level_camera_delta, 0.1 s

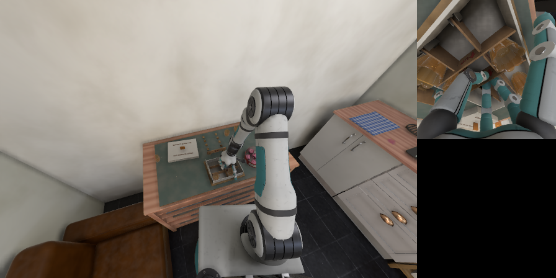R 108 852 462, -19 98 -8, -93 -21 -30, 2, tips 0 -5 145, 106 -34 135, 6 9 148, -7 9 149, -97 -32 142. Base. Camera 899, 0 77 64, 100 0 0

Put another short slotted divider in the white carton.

R500502499500500500501t500499500i499500501m500501500r500501500l502503502 B500500500
